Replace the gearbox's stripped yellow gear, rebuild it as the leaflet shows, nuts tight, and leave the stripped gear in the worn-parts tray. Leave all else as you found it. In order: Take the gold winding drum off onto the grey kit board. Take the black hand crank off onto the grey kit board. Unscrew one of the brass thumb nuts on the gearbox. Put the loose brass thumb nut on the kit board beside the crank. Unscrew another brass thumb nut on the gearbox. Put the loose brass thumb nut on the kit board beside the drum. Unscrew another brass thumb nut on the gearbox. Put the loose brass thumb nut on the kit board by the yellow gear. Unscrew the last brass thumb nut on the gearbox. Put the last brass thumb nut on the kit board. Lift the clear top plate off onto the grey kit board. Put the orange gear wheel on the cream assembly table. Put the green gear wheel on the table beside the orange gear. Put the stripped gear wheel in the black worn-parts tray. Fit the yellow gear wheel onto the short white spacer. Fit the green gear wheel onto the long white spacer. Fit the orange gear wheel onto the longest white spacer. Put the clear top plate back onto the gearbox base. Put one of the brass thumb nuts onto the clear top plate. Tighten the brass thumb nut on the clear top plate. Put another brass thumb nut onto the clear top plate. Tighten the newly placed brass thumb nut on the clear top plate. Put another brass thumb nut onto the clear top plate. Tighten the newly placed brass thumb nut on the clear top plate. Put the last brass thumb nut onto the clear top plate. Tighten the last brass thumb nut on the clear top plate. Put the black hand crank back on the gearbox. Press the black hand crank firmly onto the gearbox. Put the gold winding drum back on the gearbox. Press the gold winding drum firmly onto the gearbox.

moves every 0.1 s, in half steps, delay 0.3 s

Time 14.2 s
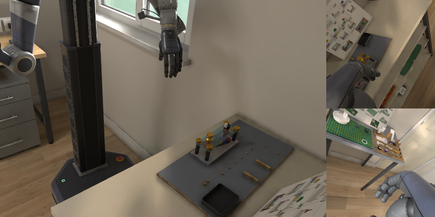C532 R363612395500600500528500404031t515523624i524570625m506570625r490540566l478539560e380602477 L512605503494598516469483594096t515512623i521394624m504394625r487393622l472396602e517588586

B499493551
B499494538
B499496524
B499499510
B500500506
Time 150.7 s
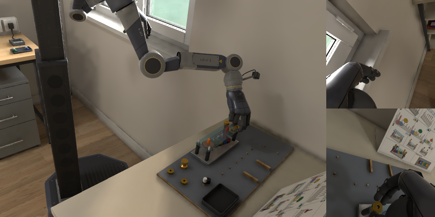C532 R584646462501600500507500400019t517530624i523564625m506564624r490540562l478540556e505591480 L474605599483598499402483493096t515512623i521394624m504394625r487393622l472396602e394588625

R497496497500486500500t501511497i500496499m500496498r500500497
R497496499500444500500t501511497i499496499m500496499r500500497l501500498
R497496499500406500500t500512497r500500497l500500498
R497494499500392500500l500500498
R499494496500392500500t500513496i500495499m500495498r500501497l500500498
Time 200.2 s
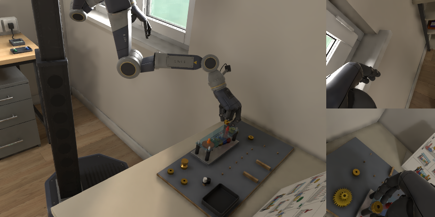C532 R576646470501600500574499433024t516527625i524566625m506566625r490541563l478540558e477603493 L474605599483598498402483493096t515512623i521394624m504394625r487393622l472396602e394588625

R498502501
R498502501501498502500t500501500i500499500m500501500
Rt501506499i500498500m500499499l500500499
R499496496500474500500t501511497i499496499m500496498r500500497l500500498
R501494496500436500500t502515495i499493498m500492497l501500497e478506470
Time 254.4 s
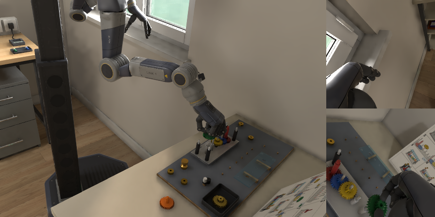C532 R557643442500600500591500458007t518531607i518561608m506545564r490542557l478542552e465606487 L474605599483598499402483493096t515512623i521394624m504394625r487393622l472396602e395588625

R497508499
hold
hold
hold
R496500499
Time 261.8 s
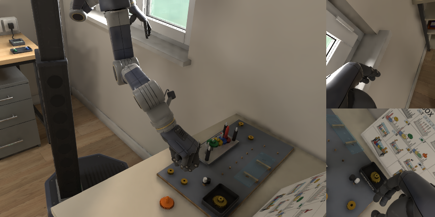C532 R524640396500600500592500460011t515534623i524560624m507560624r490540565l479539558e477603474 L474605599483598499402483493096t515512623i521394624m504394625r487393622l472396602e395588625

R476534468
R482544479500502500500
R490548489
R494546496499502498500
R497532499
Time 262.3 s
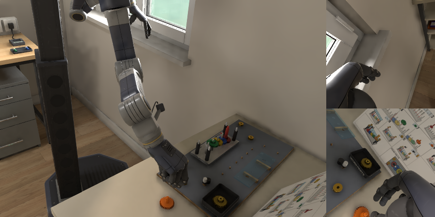C532 R517647386500600500591500459016t515531624i524563626m507562625r490540566l478539560e479601468 L474605599483598499402483493096t515512623i521394624m504394625r487393622l472396602e395588625

R498518501498502501500
R498506501
R498502501
hold
hold
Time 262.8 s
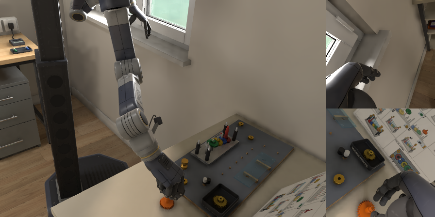C532 R517655385500600500591500458016t515531624i524563626m507562625r490540566l478539560e479601468 L474605599483598499402483493096t515512623i521394624m504394625r487393622l472396602e395588625

R498518501
R499536503
R499534503502500499500
R500522500
R500510500
hold
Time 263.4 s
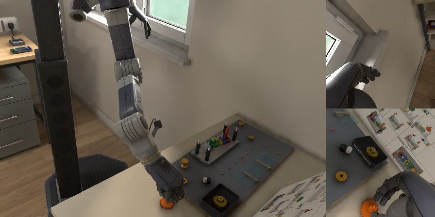C532 R517661385500600500591500458016t515531624i524563626m507562625r490540566l478539560e479601468 L474605599483598499402483493096t515512623i521394624m504394625r487393622l472396602e395588625

hold
Rt500505500i500495500m500496500
Ri500494500m500495500
Rt500505500i500494500m500495500
Rt500505500i500494500m500494500
Rt499500500i500494500m500499500
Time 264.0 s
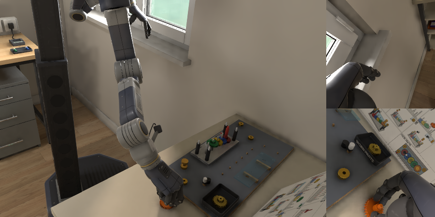C532 R517663385500600500591500458012t515533624i524560626m507560625r490540566l478539560e479601467 L474605599483598499402483493096t515512623i521394624m504394625r487393622l472396602e395588625

Rt500502499i500498499m500498499
Rt500507498i499498499m499497498r500500499l501500499
Rt501512496i499498498m499495497r500500497l501500497
R497496499t501510497m499496498
R497482499i499496498m500495498r500500497l501500497
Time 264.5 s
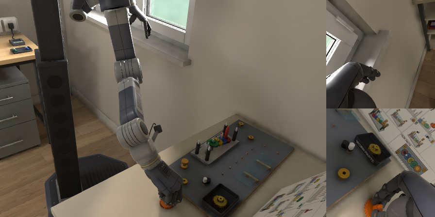C532 R517663385500600500591500458005t515535625i524554626m507557626r490540566l478539560e479601467 L474605599483598499402483493096t515512623i521394624m504394625r487393622l472396602e395588625

R498464501500502500500t500507498r500500497l501500497
R499444503500504500500
R501426504500508500500i499496499r500500497l500500498
R511414519500510500500
R523416539500510500500t500509497r500501497l500501498
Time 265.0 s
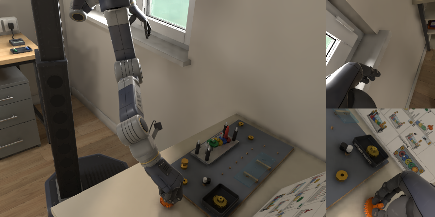C532 R517657385500600500590500457003t515537624i524554625m506556625r490540562l479539555e478601469 L474605599483598499402483492096t515512623i521394624m504394625r487393622l472396602e395588625

R537442559500512500500t501510497i499495499m500494498
R549470576502514499500t501511496i499495498m500494497r500501498l500501498
R554488584502514499500r500501498
R555496586500512500500i498495498m499493497l500501499
R555500586500512500500r500501499
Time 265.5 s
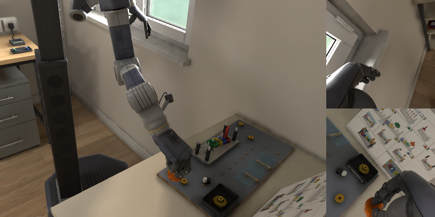C532 R524638396500600500585500448003t515537624i524554626m507556626r490540558l479540553e475604479 L474605599483598499402483492096t515512623i521394624m504394625r487393622l472396602e395588625

R554500584502514499500
R554500584502514499500
R556500584502512499500r499502499
R556500584502512499500
R550504578500510500500
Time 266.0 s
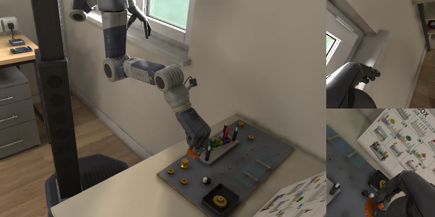C532 R540637420500600500578500437003t516538624i524554626m506556626r490542556l478541551e465606487 L474605599483598499402483493096t515512623i521394624m504394625r487393622l472396602e395588625

R535518555500508500500
R517530530502506499500
R506528511t500508497i499495498m500494497l500501500
R501518502t499507498i499496498m500495497
R498506501499500498500
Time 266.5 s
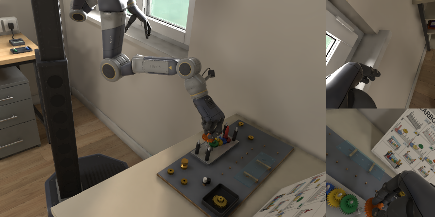C532 R553640439500600500572500430002t516538624i524554626m506556626r490543556l478541551e464606487 L474605599483598498402483493096t515512623i521394624m504394625r487393622l472396602e395588625

Ri499497499m500496498
hold
R499500498
hold
hold
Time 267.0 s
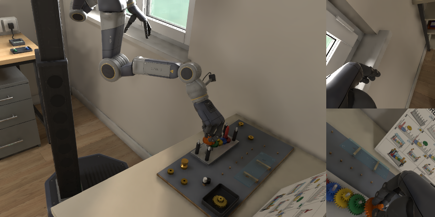C532 R554643440500600500571500430003t515537624i523554625m506556625r490543556l478542551e463606488 L474605599483598499402483493096t515512623i521394624m504394625r487393622l472396602e395588625

R497502497
R497504497t500509498i499496499m500495498
R497506499
R499506498t500509497
R499508498
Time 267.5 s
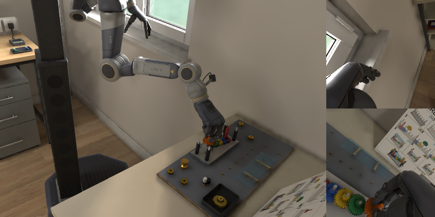C532 R554644439500600500571500430003t515537624i523554625m506556625r490543556l478542551e463606487 L474605599483598499402483493096t515512623i521394624m504394625r487393622l472396602e395588625

R497506499
Rt500508498
hold
hold
R499500498500510500500
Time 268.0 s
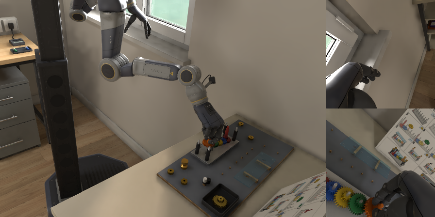C532 R554646439500600500571500430003t515537624i523554626m506556626r490543556l478542551e463606488 L474605599483598498402483493096t515512623i521394624m504394625r487393622l472396602e395588625

R500500500500518500500
R498504501500512500500
R497510499500504500500
R499510498
R497510499
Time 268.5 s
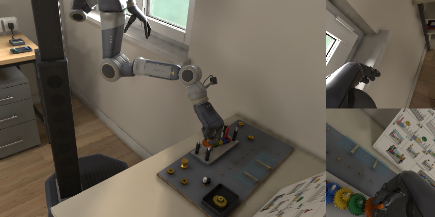C532 R554646440500600500565500424003t515537625i523554626m506556626r490543556l478542551e464606487 L474605599483598499402483493096t515512623i521394624m504394625r487393622l472396602e395588625

Rt501510496
Rt501509497i500497499
hold
Rt500510497i499496498
Rt500508497i499497498m500496498
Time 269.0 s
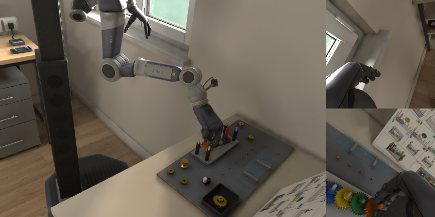C532 R554648440500600500565500424003t515537624i523554626m506556625r490543556l478542551e463606488 L474605599483598498402483493096t515512623i521394624m504394625r487393622l472396602e395588625

Rt500503499i500499499m500499499
Rt500499500i500501500m500501500
Rt500498500i500502500m500502500
Rt500497500i500504500m500503500
R499500498t500496500i500504500m500505500
Rt500495500i500507500r500498504l501498503
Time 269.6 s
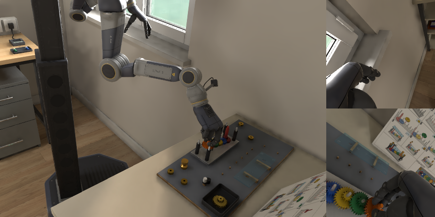C532 R554648440500600500565500424006t515535624i524555625m507557625r490543556l478542551e463606488 L474605599483598499402483493096t515512623i521394624m504394625r487393622l472396602e395588625

Rt500498500i500505500r500499503l500499503
Rr500498507l500499504
Rr500499504l500499502
R498496501r500500504l501498504
R497484499r500500502
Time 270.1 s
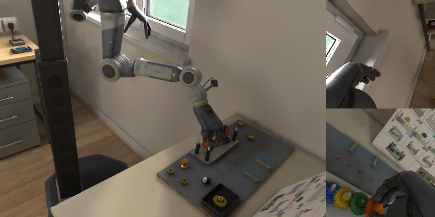C532 R554648439500600500565500424017t515531624i524563625m507562625r490542560l478541554e463606487 L474605599483598499402483493096t515512623i521394624m504394625r487393622l472396602e395588625

R501468497t500496500i500504500m500505500r500500502l501499503
R514456493t500487500i500512500m500513500r500500502
R533454486500498500500t500480500i500520500m500521500r500500502
R561470475t500477500i500522500m500522500r500499501l500500501e569490479
R586490467500498500500t500484500
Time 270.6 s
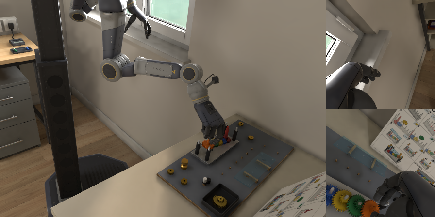C532 R555642439500600500565500424025t515527624i524567625m507567625r490541565l479539559e466605487 L474605599483598499402483493096t515512623i521394624m504394625r487393622l472396602e395588625

R594498459500496500500
R594500461500494500500
R593502464
R589510465499496498500
R571538472499496498500
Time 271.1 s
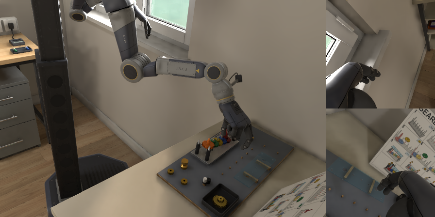C532 R578639430499600501567501426070t515504625i524589625m507589625r490540566l478539560e489600480 L475605599483598499402483493096t515512623i521394624m504394625r487393622l472396602e394588625

R548564480499496498500
R524566491499496496500
R506554498499496496500
R497538503499498498500
R497518503
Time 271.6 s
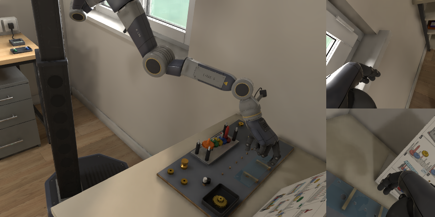C532 R595650423499600500570501429070t515504625i524589625m507589625r490540566l478539560e505589472 L475605599483598499402483492096t515512623i521394624m504394625r487393622l472396602e394588625

R498506501
hold
hold
hold
R496512501
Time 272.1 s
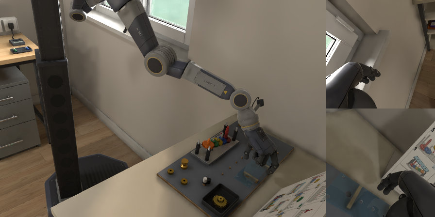C532 R595656423500600500571500429070t515504625i524589625m507589625r490540566l478539560e506589472 L474605599483598499402483493096t515512623i521394624m504394625r487393622l472396602e394588625

R497522503500498500500
R498520501
R497512499
R496506501
hold
hold
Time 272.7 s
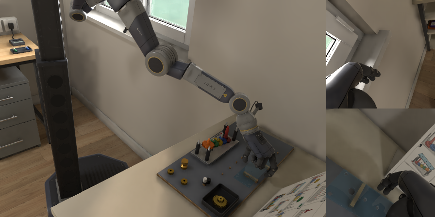C532 R595661423500600500571500430070t515504625i524589625m507589625r490540566l478539560e506588471 L474605599483598499402483493096t515512623i521394624m504394625r487393622l472396602e394588625

Rt500504500i499495500m500496500
Rt500505500i499494500m500495500
Ri500494500m500495500
Rt500504500i500494500m500495500
Rt500504500i500499500m500495500
Rt500504500i500501500m500495500
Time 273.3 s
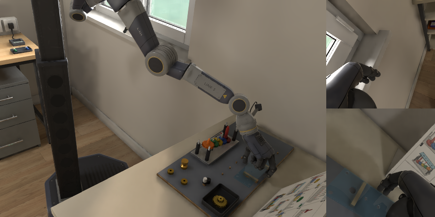C532 R595661423500600500571500430062t515507625i523584625m507585625r490540566l478539560e506588471 L474605599483598499402483493096t515512623i521394624m504394625r487393622l472396602e394588625

Rt499500500i500499500m500499500
Rt500505500i500496500m500497499l501501499
Rt501511499i500493500m500495499r500500497l501501497
Rt501515499i499493500m500493499
R497494499r500500497
R497480499t501515498i499492499m499492498r500500497l501500498
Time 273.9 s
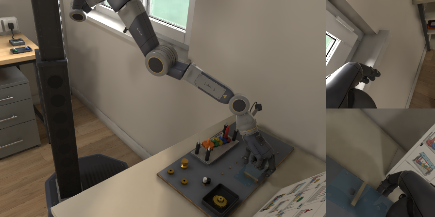C532 R595661423500600500571500430056t515510625i524581625m507581625r490540566l479539559e506588471 L474605599483598499402483493096t515512623i521394624m504394625r487393622l472396602e394588625

R498460501l501500498
R493438505r500500497l500500498
R485420512r500501497l500500498
R465422532
R442438551m500493499r500501497l500501498
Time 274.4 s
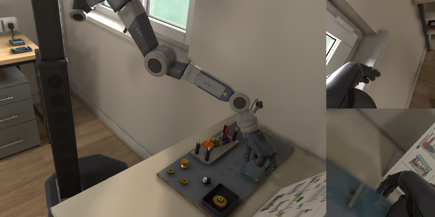C532 R595655423500600500571500430054t515511624i523580625m506580625r490540561l479540555e504590473 L474605599483598499402483492096t515512623i521394624m504394625r487393622l472396602e394588625

R425464564
R419486570
R416498573t500516499r500501499l500501499
R421502569
R437508555
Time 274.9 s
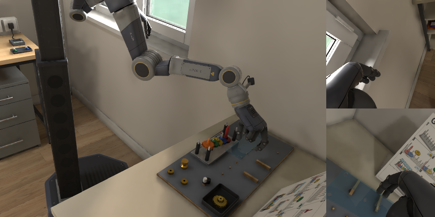C532 R581639435501600500571499430054t515511624i523580625m506580625r490541557l478541552e487601482 L474605599483598499402483493096t515512623i521394624m504394625r487393622l472396602e394588625

R454514538r500501499
R475516520
R491514505
R498510501
hold
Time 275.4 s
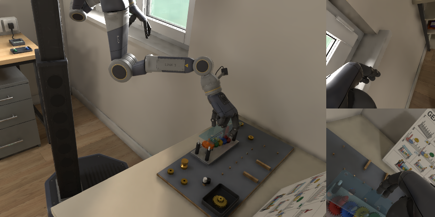C532 R564641450500600500571500430054t515511624i523580625m506580625r490542556l478542551e470605487 L474605599483598499402483493096t515512623i521394624m504394625r487393622l472396602e394588625

hold
hold
R501498496500502500500
R502498495500504500500
R501502497
R500506500
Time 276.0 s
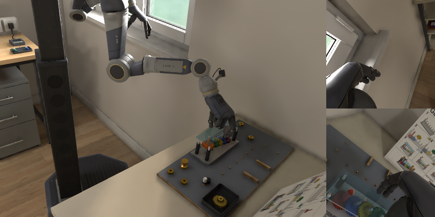C532 R564643450500600500571500430054t515511624i523580625m506580625r490542556l478542551e470605487 L474605599483598499402483493096t515512623i521394624m504394625r487393622l472396602e394588625

R498506501
R497504499
R497502499
hold
hold
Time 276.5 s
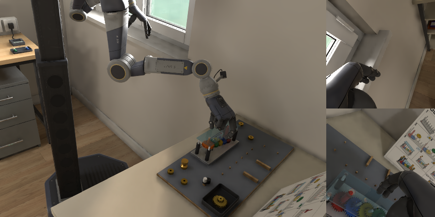C532 R565644450500600500570500429054t515511624i523580625m506580625r490542556l478542551e470605487 L474605599483598499402483493096t515512623i521394624m504394625r487393622l472396602e394588625

R498502501
R498504501501500497500
R497506499
R497506499
hold
hold
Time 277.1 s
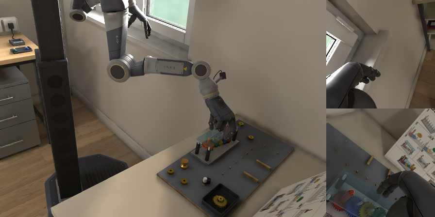C532 R565646450501600500570500429054t515511624i523580625m506580625r490542556l478542551e470605487 L474605599483598499402483493096t515512623i521394624m504394625r487393622l472396602e394588625

hold
R499502498
R499506498
R497508499
R498508501
R498508501
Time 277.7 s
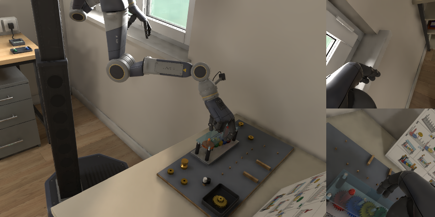C532 R565647450501600501570500429054t515511624i523580625m506580625r490542556l478542551e470605487 L474605599483598499402483493096t515512623i521394624m504394625r487393622l472396602e394588625

R497508499
hold
hold
hold
R500500500t500508500i500496500m500496500
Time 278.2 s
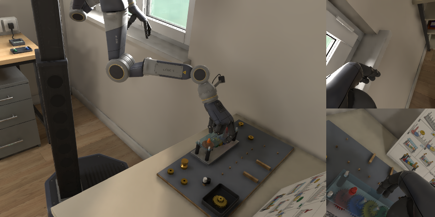C532 R565650450501600501570500429054t515511624i523580625m506580625r490542556l478542551e469605487 L474605599483598499402483493096t515512623i521394624m504394625r487393622l472396602e394588625

Rt500499500i500499500m500499500
Rt500499500i500502500m500502500
Rt500498500i500503500m500503500
Rt500497500i500504500m500504500
Rt500496500i500505500m500505500r500499502l500500501
Rt500498500i500504500r500497503l500499504
Rr500498506l500499503
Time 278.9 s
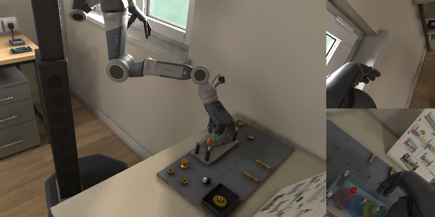C532 R565650450501600501570500429059t515508625i523582625m506583625r490542556l478542551e469605487 L474605599483598499402483493096t515512623i521394624m504394625r487393622l472396602e394588625

R497490499l501498505
R497474499r500500503l501500503
R501456504500498500500t500508500i500491500m500492500r500500505l501499504
R509440514500494500500t500511500i500488500m500488500
R526448535500486500500t500511500i500488500m500488500l500499502
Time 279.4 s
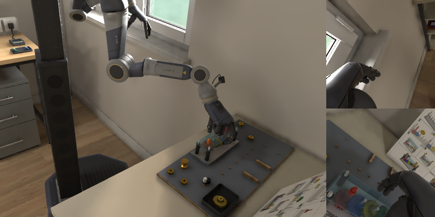C532 R565648450501600500570500429066t515506625i523587625m506587625r490540562l478540556e469605487 L474605599483598499402483493096t515512623i521394624m504394625r487393622l472396602e394588625

R548474561500480500500t500510500i500488500m500488500
R561494580500476500500t500510500i500495500m500495500
R564500583500474500500t500509500i500495500m500495500
R563500584500470500500t500501499
R563498584500468500500t501505498i500494499m500494498r500501498l500500499
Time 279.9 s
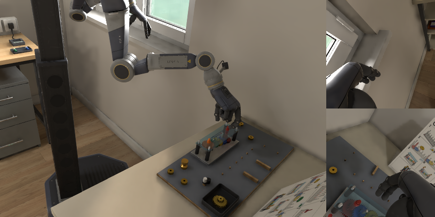C532 R573637460501600500578499438037t515519625i523571626m506571625r490540566l479539559e477604487 L474605599483598499402483493096t515512623i521394624m504394625r487393622l472396602e394588625

R562500582500468500500t500502500i500499500m500499500r500501500l501500500
R562508582500468500500t501508499i500498499m500498499r500500499l500500499
R553530570500470500500t501511498i500497499m500497499r500500497l501500497
R537562548502470499500t500499500i500501500m500501500r500500501l500500501
R518576525501472497500t499495501m500502501
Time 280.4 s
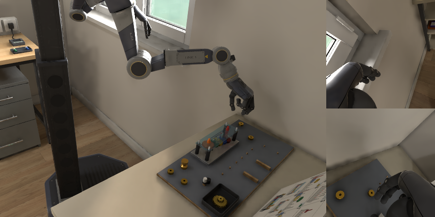C532 R591638484500600500593500463025t515527624i523566625m506567625r490541565l479539559e491599489 L474605599483598499402483493096t515512623i521394624m504394625r487393622l472396602e394588625

R503568508501476497500r500500502l500500502
R497550499501482497500
R496530495499490498500
R497514497500496500500
hold
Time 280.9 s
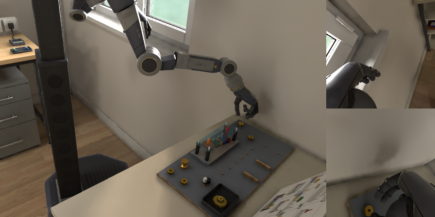C532 R599654493500600500599500488025t515527624i523567625m506567625r490540566l479539560e495597488 L474605599483598499402483493096t515512623i521394624m504394625r487393622l472396602e394588625

hold
hold
hold
R499510498
R501522497
R501522497
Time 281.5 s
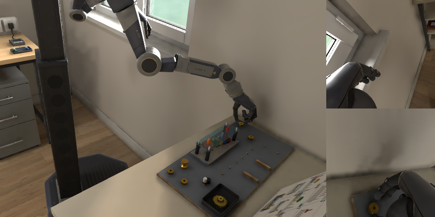C532 R599657493500600500600500491026t515527624i523567625m506568625r490540566l479539560e495597488 L474605599483598499402483493096t515512623i521394624m504394625r487393622l472396602e394588625

R501514497499498498500t500504500i500497500m500496500
Ri500496500m500495500
Rt500504500
Rt500504500i500496500m500495500
Ri500496500m500495500
